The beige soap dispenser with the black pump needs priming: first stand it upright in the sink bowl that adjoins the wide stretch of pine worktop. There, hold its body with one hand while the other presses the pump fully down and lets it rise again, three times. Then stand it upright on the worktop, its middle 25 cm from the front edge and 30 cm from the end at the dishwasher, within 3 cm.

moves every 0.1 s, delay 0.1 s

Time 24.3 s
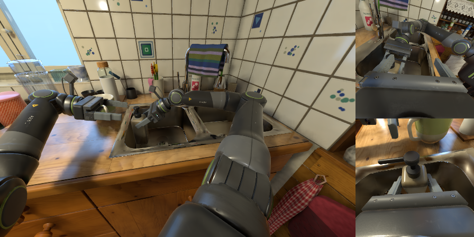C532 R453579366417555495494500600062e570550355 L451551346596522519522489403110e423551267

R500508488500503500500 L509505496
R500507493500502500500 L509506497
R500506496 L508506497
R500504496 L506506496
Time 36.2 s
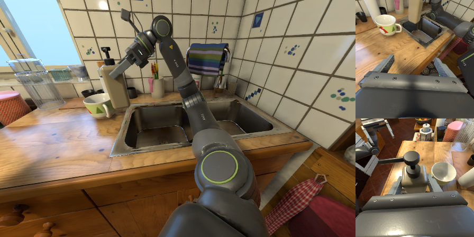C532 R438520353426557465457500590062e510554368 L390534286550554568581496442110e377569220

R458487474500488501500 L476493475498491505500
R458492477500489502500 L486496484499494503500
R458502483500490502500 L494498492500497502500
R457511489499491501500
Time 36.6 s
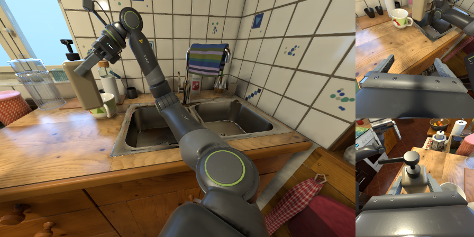C532 R418518344432556452441499581062e485553361 L383532279540557571587500451110e374566212

R457519494499492501500
R458524497499493501500
R459526500499494500500
R461526503500494500500
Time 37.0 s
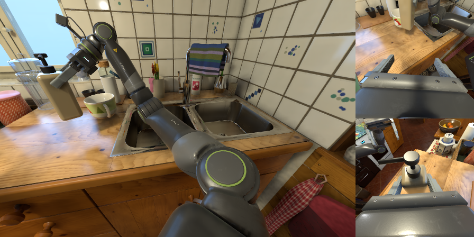C532 R401527343438555444433500574062e474556354 L383532279540557571587500451110e374566212

R465527508500496501500
R470528513500498501500
R479526514501499500500
R488522511
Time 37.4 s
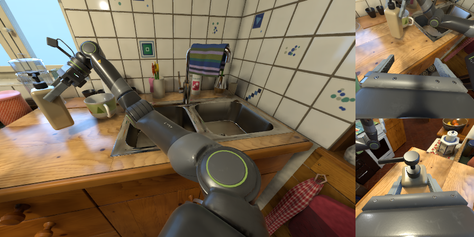C532 R385541347442556440428500569062e465556347 L383532279540557571587500451110e374566212

R496516506
R501512502
R503507500
R503503500
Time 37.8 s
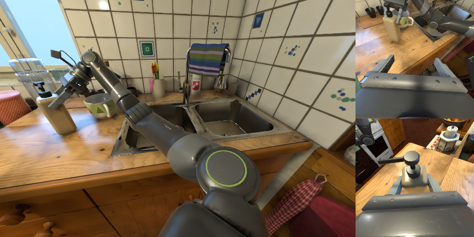C532 R383548349442556441428499570062e465559347 L383532279540557571587500451110e374566212

hold
hold
hold
hold
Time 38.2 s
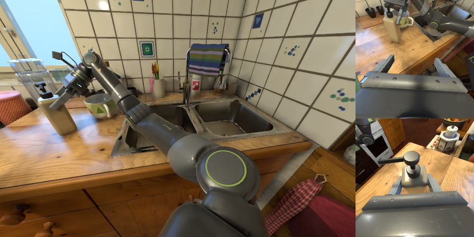C532 R383548349442556441428499570062e465559347 L383532279540557571587500451110e374566212

R502500499
hold
L502499500
L502498502
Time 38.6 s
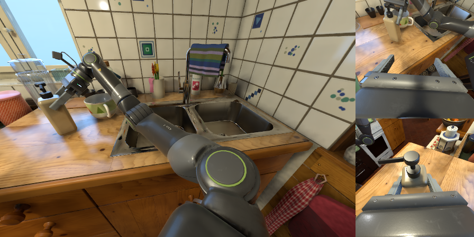C532 R383548349442556441428499570062e465559347 L383532279540557571587500451110e374566212

hold
hold
hold
R501501499500500500533
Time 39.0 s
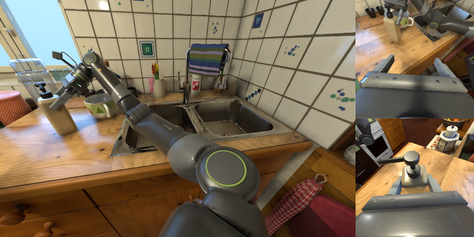C532 R383548349442556441428499570062e465559347 L383532280540557571587500451110e374566213

hold
hold
hold
hold
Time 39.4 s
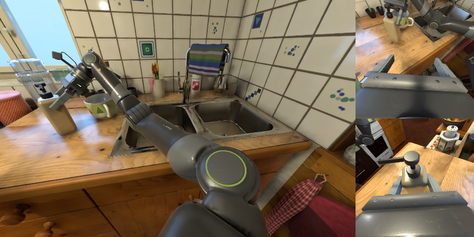C532 R383548350442556441428499570063e465559347 L383532280540557571587500451110e374566213

hold
hold
hold
R503498499
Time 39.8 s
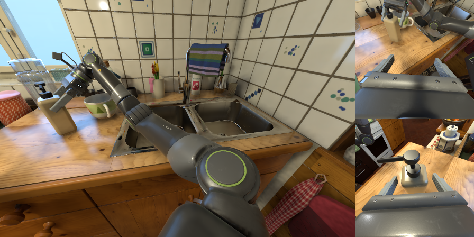C532 R383548349442556441428499570095e465559347 L383532280540557571587500451110e374566213

R504497501
R506494504
R510489507
R514485510
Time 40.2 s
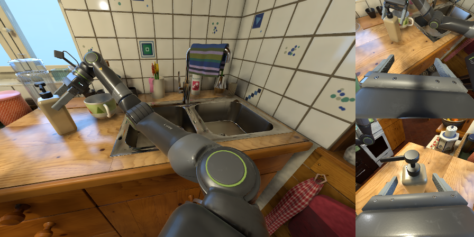C532 R385547351442556441428499570095e465558348 L383532280540557571587500451110e374566213

R516481511
R517478509
R517474505
R516473501
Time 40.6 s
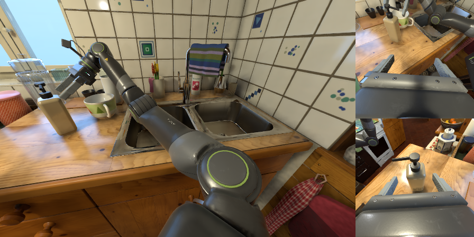C532 R391538356442556441428499570095e468552350 L383532280540557571587500451110e374566213

R513478499
R509486499
R505493499
hold
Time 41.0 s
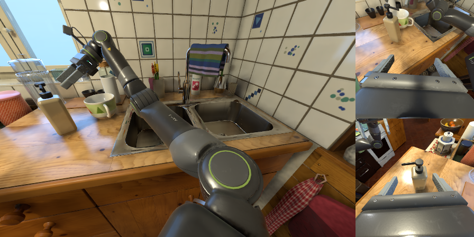C532 R396530356442556441428499570095e470546352 L383532280540557571587500451110e374566213

hold
hold
R502499498
hold
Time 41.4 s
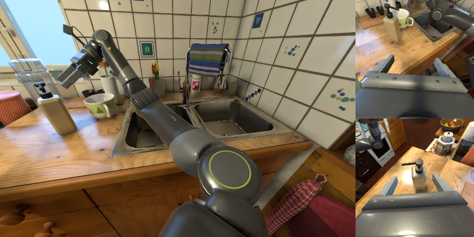C532 R396530356442556441428499570095e470546352 L383532280540557571587500451110e374566213

R502500498
hold
hold
hold
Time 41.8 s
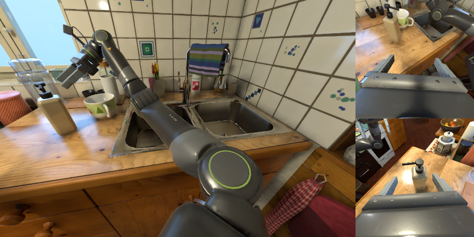C532 R396530356442556441428499570095e470546352 L383532280540557571587500451110e374566213

hold
hold
hold
hold
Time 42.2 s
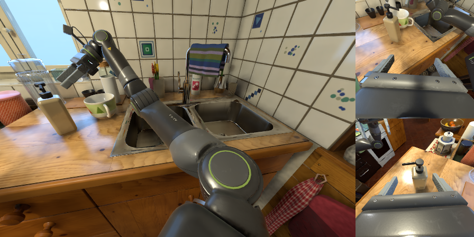C532 R396530356442556441428499570095e470546352 L383532280540557571587500451110e374566213

hold
hold
hold
hold
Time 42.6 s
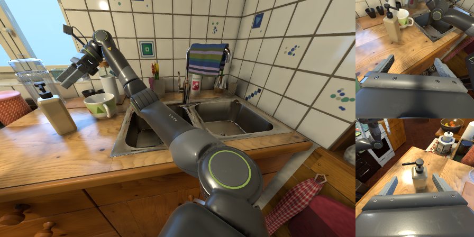C532 R396530356442556441428499570095e470546352 L383532280540557571587500451110e374566213

hold
hold
hold
hold
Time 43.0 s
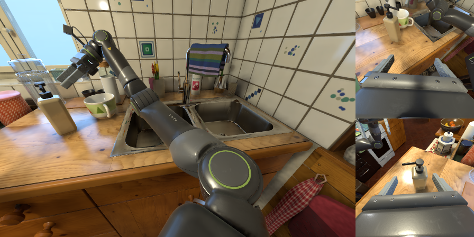C532 R396530356442556441428499570095e470546352 L383532280540557571587500451110e374566213

done
